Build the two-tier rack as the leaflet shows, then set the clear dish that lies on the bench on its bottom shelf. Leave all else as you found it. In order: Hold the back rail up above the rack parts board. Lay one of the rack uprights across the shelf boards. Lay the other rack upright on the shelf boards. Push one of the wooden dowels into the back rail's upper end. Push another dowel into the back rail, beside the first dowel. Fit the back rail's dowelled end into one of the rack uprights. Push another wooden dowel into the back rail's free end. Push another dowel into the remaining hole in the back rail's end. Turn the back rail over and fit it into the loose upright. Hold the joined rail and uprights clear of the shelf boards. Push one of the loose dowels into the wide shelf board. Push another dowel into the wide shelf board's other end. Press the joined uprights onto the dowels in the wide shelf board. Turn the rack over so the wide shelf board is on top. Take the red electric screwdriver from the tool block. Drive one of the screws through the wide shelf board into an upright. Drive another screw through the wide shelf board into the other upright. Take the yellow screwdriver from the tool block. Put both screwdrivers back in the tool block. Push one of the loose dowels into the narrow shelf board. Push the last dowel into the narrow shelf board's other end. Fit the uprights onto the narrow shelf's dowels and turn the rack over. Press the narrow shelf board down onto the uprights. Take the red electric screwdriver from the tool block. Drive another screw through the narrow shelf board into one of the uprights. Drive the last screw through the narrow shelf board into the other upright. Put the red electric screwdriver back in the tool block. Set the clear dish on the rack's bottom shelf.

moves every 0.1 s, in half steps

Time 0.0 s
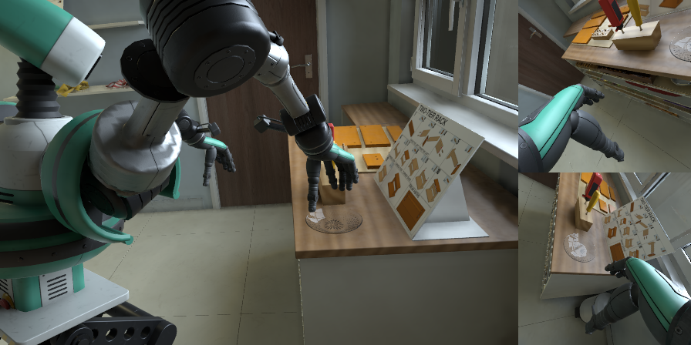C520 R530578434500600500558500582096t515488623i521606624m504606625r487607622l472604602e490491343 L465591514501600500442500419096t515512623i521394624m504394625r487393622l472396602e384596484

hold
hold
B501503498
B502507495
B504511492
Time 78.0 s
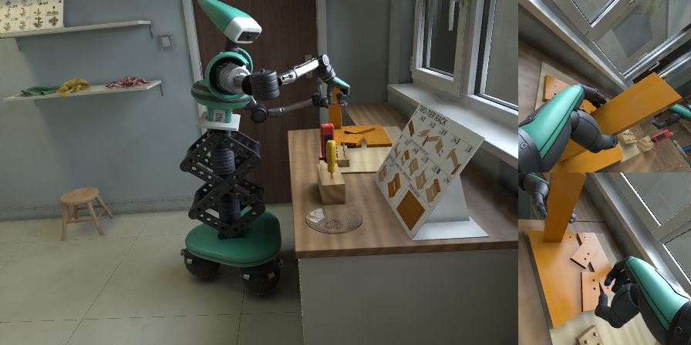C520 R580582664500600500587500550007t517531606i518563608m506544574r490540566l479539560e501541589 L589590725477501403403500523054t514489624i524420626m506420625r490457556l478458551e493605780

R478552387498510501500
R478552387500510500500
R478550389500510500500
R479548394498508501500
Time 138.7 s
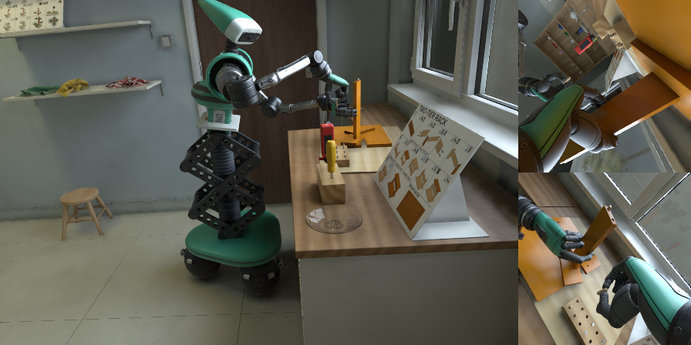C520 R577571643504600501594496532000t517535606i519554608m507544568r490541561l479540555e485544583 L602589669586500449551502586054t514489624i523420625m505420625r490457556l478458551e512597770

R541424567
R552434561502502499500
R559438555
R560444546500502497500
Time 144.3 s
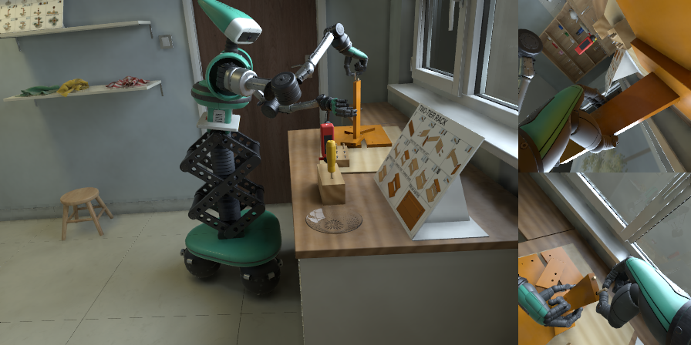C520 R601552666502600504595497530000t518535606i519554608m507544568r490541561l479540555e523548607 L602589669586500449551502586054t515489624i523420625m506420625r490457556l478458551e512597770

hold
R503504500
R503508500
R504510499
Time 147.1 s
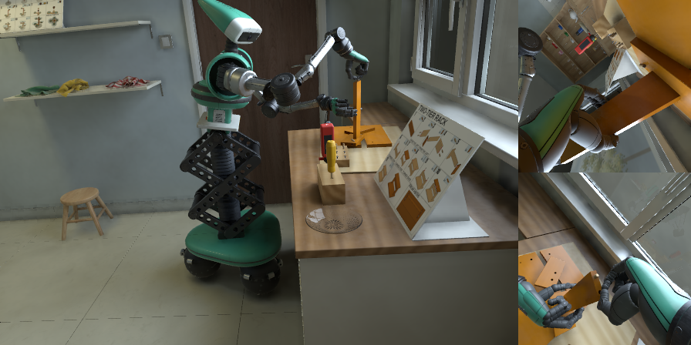C520 R602556666502600504595497530000t518540606i520551608m507543568r490541561l479540555e523549606 L602588669586500449551502586054t516489624i524420625m506420625r490457556l478458551e512597770

hold
hold
Ri500498499
Lt504469494m499514497
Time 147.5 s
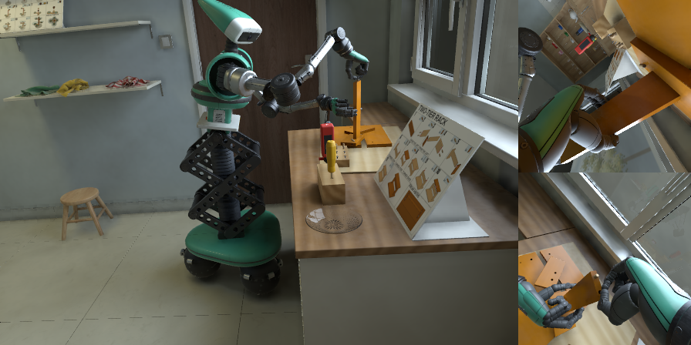C520 R602556666502600504595497530000t518540606i520551608m507543568r490541561l479540555e523549606 L602588669586500449551502586054t516489624i524420625m506420625r490457556l478458551e512597770

Rt500501499
hold
hold
hold
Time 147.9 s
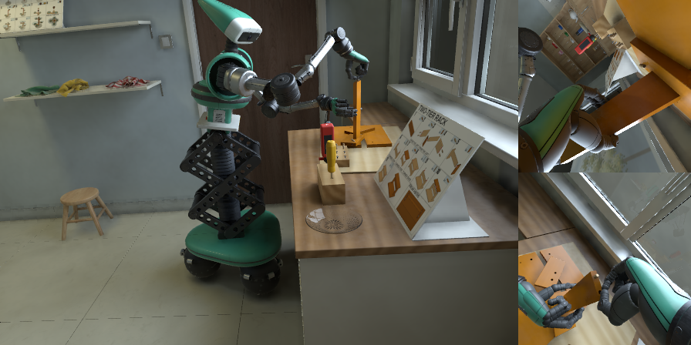C520 R602556666502600504595497530000t517539606i519551608m507543568r490541561l479540555e523549606 L602588669586500449551502586054t515489624i523420625m506420625r490457556l478458551e512597770

hold
hold
hold
hold
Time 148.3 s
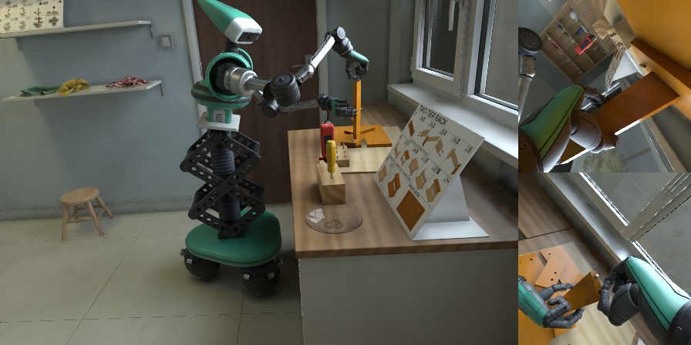C520 R602556666502600504595497530000t517539606i519551608m507543568r490541561l479540555e523549606 L602588669586500449551502586054t515489624i523420625m506420625r490457556l478458551e512597770

hold
hold
hold
hold
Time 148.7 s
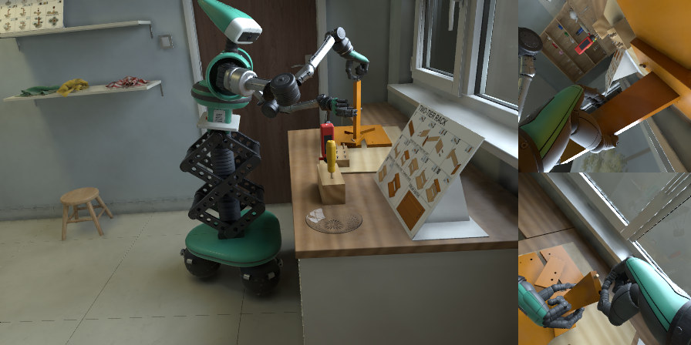C520 R602556666502600504595497530000t517539606i519551608m507543568r490541561l479540555e523549606 L602588669586500449551502586054t515489624i523420625m506420625r490457556l478458551e512597770

hold
hold
hold
hold
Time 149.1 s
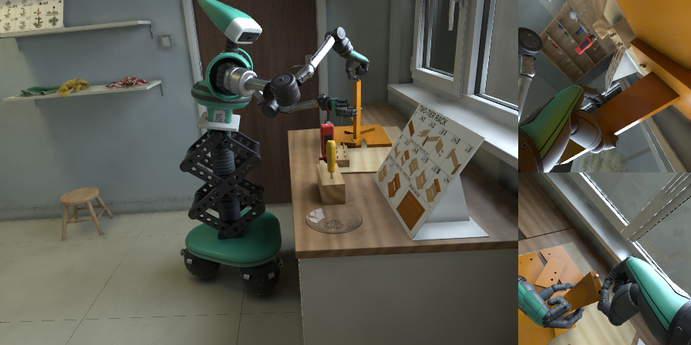C520 R602556666502600504595497530000t517539606i519551608m507543568r490541561l479540555e523549606 L602588669586500449551502586054t515489624i523420625m506420625r490457556l478458551e512597770

hold
hold
hold
R497496477
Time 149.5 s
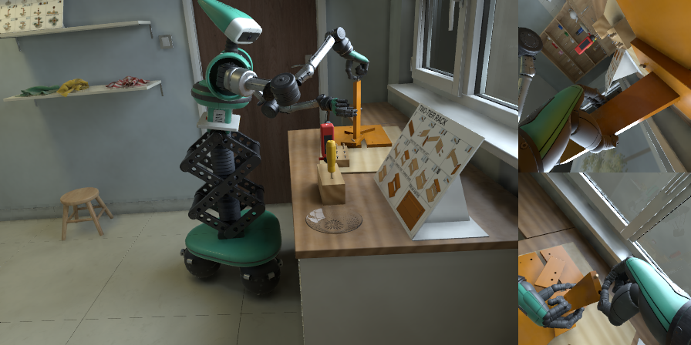C520 R602556666502600504595497530000t517539606i519551608m507543568r490541561l479540555e523549606 L602588669586500449551502586054t515489624i523420625m506420625r490457556l478458551e512597770

R491496451503502500500
R480520434506504501500
R469550430508504501500i500499499
R464574426510504502500t500499499i500502499m500500501r500500501l500500501
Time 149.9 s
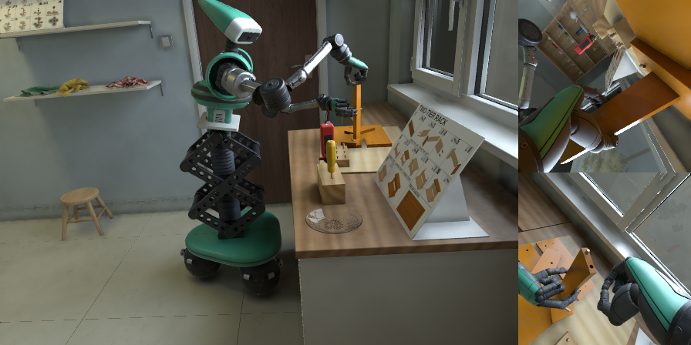C520 R597562652502600508596495527000t517539606i519551608m507543568r490541561l479540555e513551597 L602588669586500449551502586054t515489624i523420625m506420625r490457556l478458551e512597770

R464588426513506503500t500494501i499509500m500500502r500500502l501499503
R473600437515506503500t500491502i498512501m499501504r500500504 Lt503469494m500514497
R484608451515506503500t500492501i498510501l501499503
R496612470514508504500i499505500m500500502r500500502l500500502
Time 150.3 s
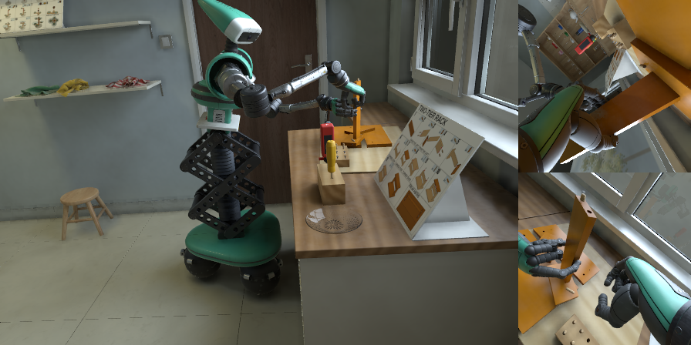C520 R592584640501598519597495522008t517530607i518563608m506544572r490541565l479539559e495553587 L602588669586500449551502586054t515489624i523420625m506420625r490457556l478458551e512597770

R507606487513508503500t500499499m500500502r500500502e479510493
R519596505513506503500
R526584520511506501500m500500501
R524574530508504501500
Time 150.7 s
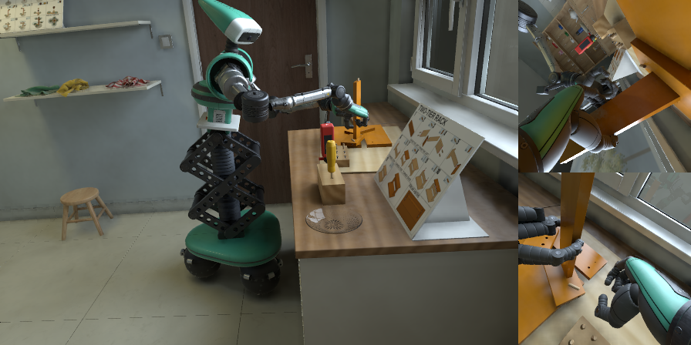C520 R596603642500596527598495518009t517530606i518564608m506544574r490541566l479539559e494558588 L602588669586500449551502586054t514489624i523420625m506420625r490457556l478458551e512597770

R518562535506504501500
R507550538
R499540537502502499500
R495532532
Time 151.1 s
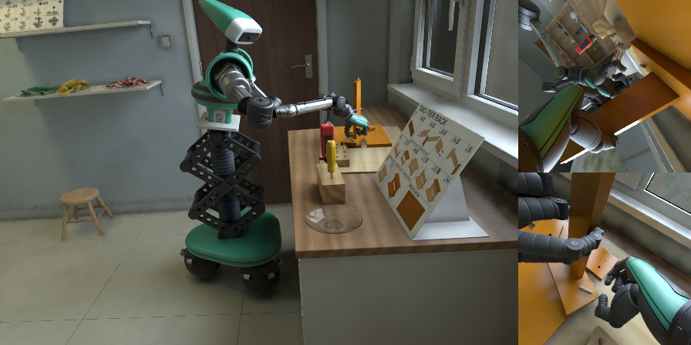C520 R597614650500596530599495516009t517530606i518564608m506544574r490541566l479539559e497564592 L602588669586500449551502586054t515489624i523420625m506420625r490457556l478458551e512597770

R496526527500500500500
R498514517
hold
hold
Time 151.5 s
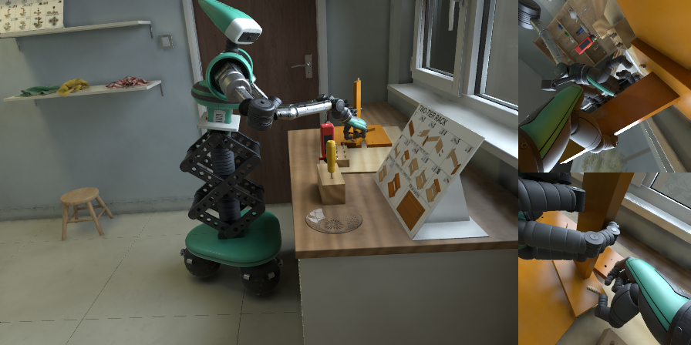C520 R596616653500596529599495516009t517530606i518564608m506544574r490541566l479539559e498566593 L602588669586500449551502586054t514489624i523420625m506420625r490457556l478458551e512597770

hold
hold
hold
hold
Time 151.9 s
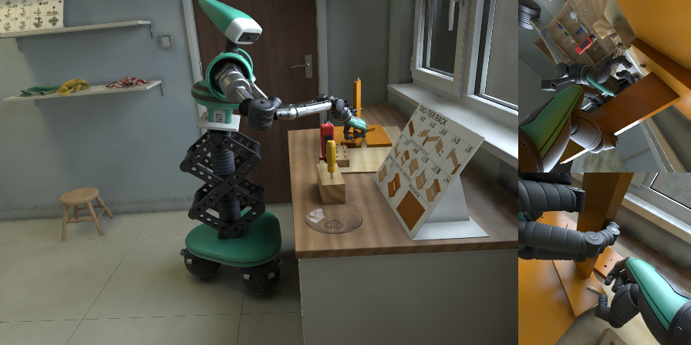C520 R596616653500596529599495516009t517530606i518564608m506544574r490541566l479539559e498566593 L602588669586500449551502586054t514489624i523420625m506420625r490457556l478458551e512597770

hold
hold
hold
hold
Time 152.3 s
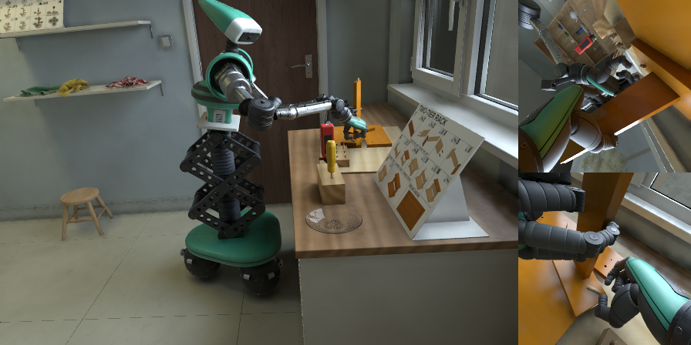C520 R596616653500596529599495516009t517530606i518564608m506544574r490541566l479539559e498566593 L602588669586500449551502586054t514489624i523420625m506420625r490457556l478458551e512597770

hold
hold
R499506511499498506500t500501500i500499500
R499512521499496508500t500502499i500498499m500500499r500500499l500500499
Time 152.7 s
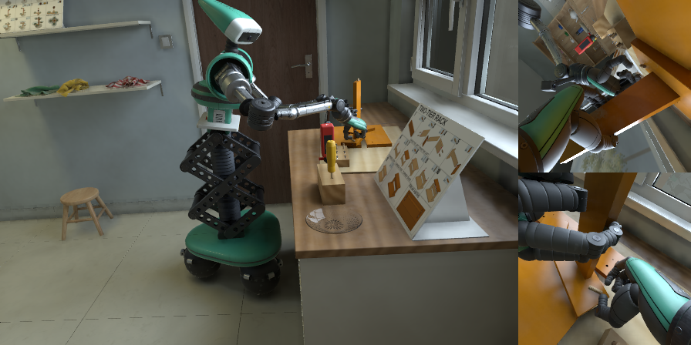C520 R596617654498596529599497517008t517531606i518564608m506544574r490541566l479539559e499567594 L602588669586500449551502586054t514489624i523420625m506420625r490457556l478458551e512597770

R499516518499496508500t500501500i500499500m500500501r500499500l500499500
R499518508t500502499i500499499m500500499r500500499l500500499
R500512503m500500498r500500498l500500498
Rt500501500m500500497r500500497l501501498
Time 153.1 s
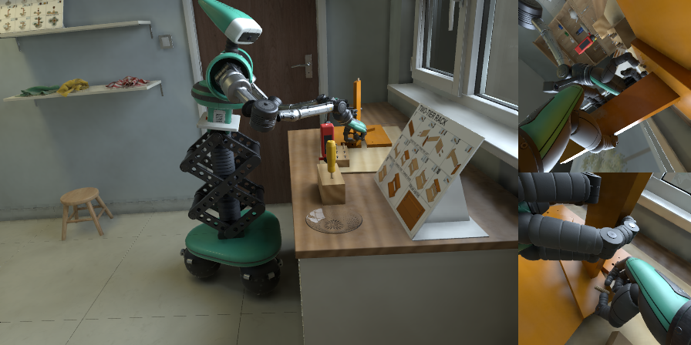C520 R596620656495596529598500518006t517533605i518563607m506544572r490540564l478539558e501568595 L602588669586500449551502586054t514489624i523420625m506420625r490457556l478458551e512597770

Ri500499500m500500497r500500497l501501498
Rt500499501i500500501m500500503r500500502l500500502
Rm500500502r500500502l500500502
R500500500m500500502r500500502
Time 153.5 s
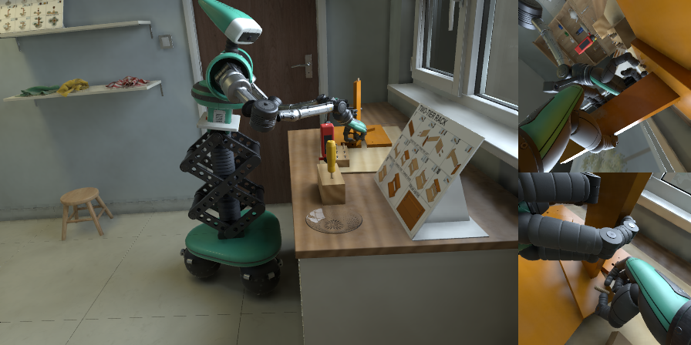C520 R596620656495596529598500518006t517532606i518563608m506544573r490540565l479540559e501568595 L602589669586500449551502586054t514489624i523420625m506420625r490457556l478458551e512597770

R500502500m500500501r500500501l500500501
Rr500500501
R500502500m500500501
R500502500t500505500i500496500
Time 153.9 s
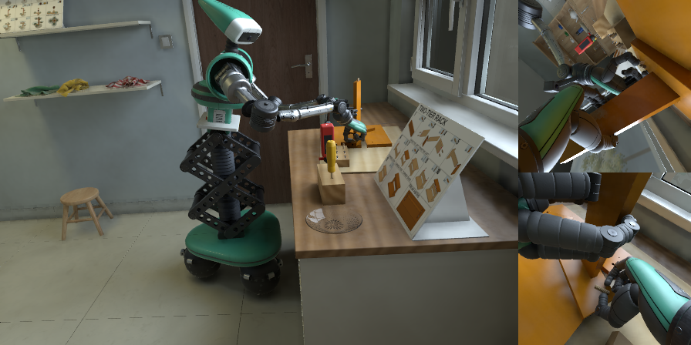C520 R596620656495596529598500518006t517532606i518563608m506543574r490540566l478539559e501569596 L602589669586500449551502586054t514489624i523420625m506420625r490457556l478458551e512597770

hold
Ri500496500
Ri501495500
R500502500i501495500
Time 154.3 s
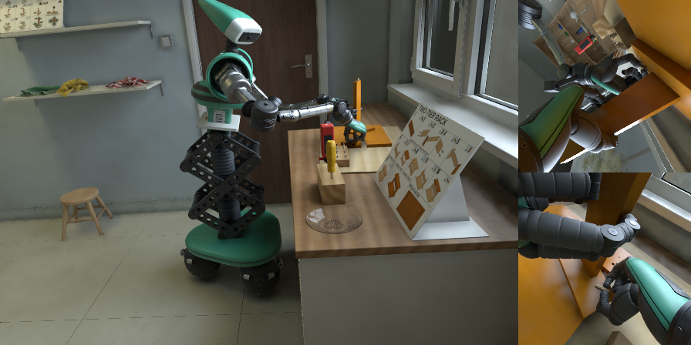C520 R596621656495596529598500518000t517537606i519557608m506543574r490540566l478539559e501569596 L602589669586500449551502586054t514489624i523420625m506420625r490457556l478458551e512597770

Rt500501500i501495500
Rt500498500i500499500
Rt500501498i500498498m500500499r500500499l501500499
R500504500t500502498i500497498m500500497r500500497l501500497
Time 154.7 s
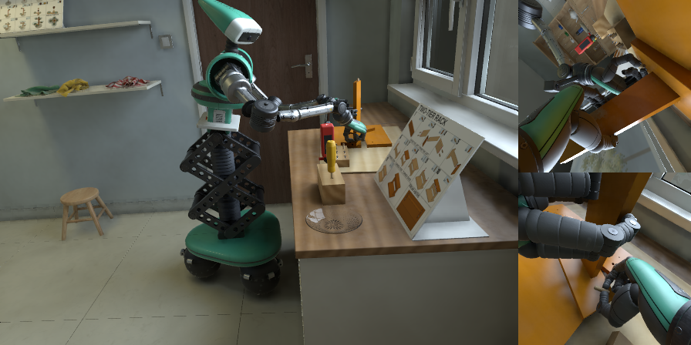C520 R596621656495596529598500518000t517536606i519555607m506543573r490540565l479539559e501569596 L602589669586500449551502586054t514489624i523420625m506420625r490457556l478458551e512597770

Rt500504498
Rm500500497r500500497l500500497
Rt501503499m500500497r500500497 Lt505469494i498516498
Rm500500497l500500498
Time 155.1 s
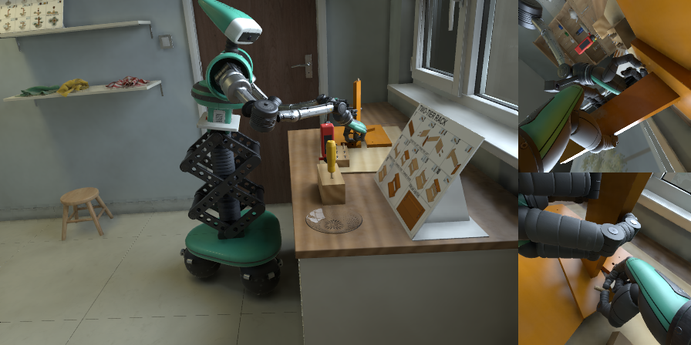C520 R596621656495596529598500518000t518537605i519554607m507544569r490540561l479540555e501569596 L602589669586500449551502586054t515489624i523420625m506420625r490457556l478458551e512597770

Rm500500497r500500497l501501498
hold
Rm500500497r500501498l500501498
hold
hold
